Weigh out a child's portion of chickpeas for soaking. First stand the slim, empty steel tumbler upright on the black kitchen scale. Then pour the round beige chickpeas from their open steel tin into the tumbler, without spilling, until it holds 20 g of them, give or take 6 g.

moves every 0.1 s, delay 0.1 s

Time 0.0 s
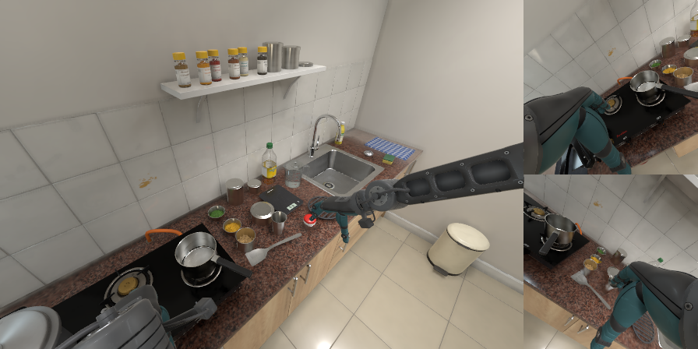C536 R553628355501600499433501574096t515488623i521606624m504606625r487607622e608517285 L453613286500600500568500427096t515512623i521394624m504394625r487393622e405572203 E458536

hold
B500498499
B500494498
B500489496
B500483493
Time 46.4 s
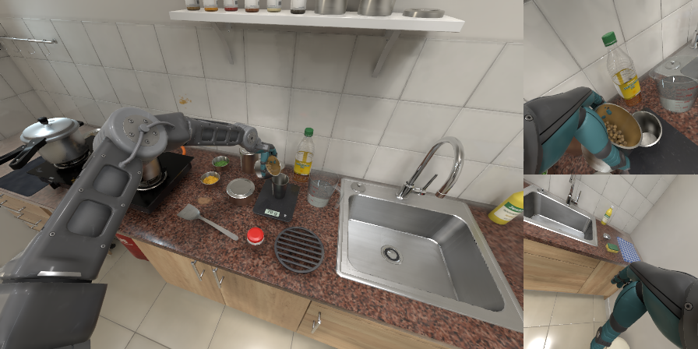C542 R629625178499600499573501568096t515488623i521606624m504606625r487607622e561514123 L508637415511599494451500413080t517504625i521409626m503408625r487409621e441553332 E547542

L500501500
hold
hold
hold
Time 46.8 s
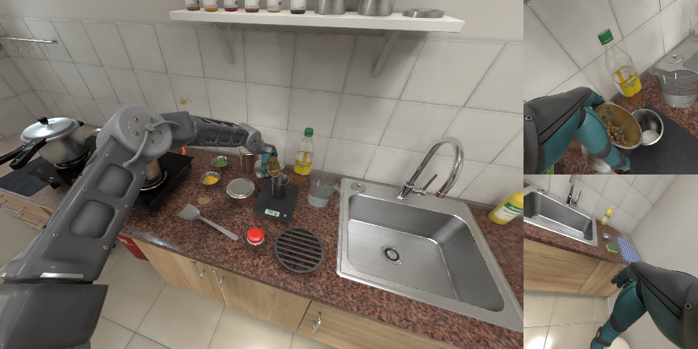C542 R629625178499600499573501568096t515488623i521606624m504606625r487607622e561514122 L508638415508600496451500413080t517504625i521409626m503408625r487409621e442552331 E547542

hold
hold
hold
hold
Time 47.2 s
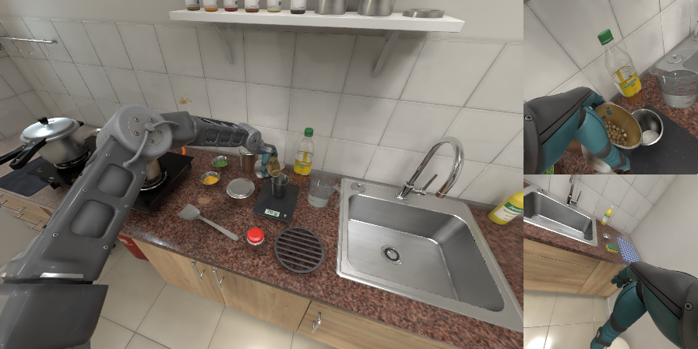C542 R629625178499600499573501568096t515488623i521606624m504606625r487607622e561515122 L508638415508600496451500413080t517504625i521409626m503408625r487409621e442552331 E547542

hold
hold
hold
hold
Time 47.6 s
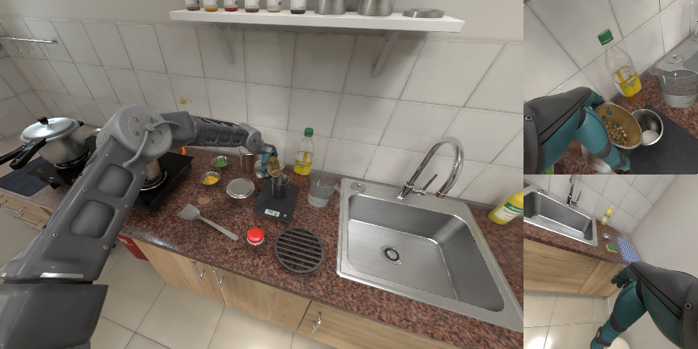C542 R629625178499600499573501568096t515488623i521606624m504606625r487607622e561515122 L508638415508600496451500413080t517504625i521409626m503408625r487409621e442552331 E547542

L500501503504500507500
L501502504507500513500e523493495
L505499502509500516500e527491493
L505498499509500516500e526492494
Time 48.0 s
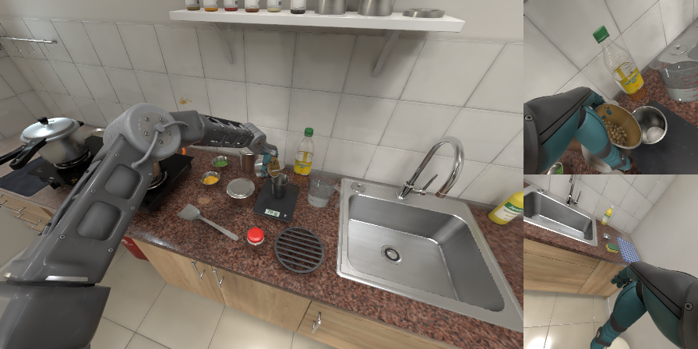C542 R629625178499600499573501568096t515488623i521606624m504606625r487607622e560514122 L508638417493600503451500413080t517504625i521409626m503408625r487409621e449550330 E547542

L506497497509500516500e518496495
L507498496509500516500e510503499
L507499496509500516500e507508501
L508498496510501516500e509509501
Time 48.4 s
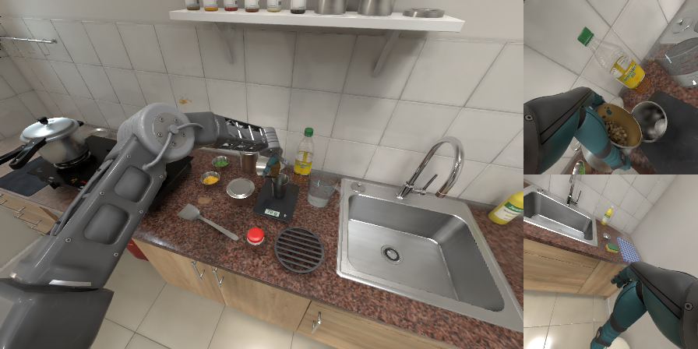C542 R629625178499600499573501568096t515488623i521606624m504606625r487607622e561514123 L510638415471594515452499412080t517503625i521409626m503408625r487409621e455550329 E547542

L507497496509501514500e507509501
L504498497506500509500e504507501
L500499499
hold
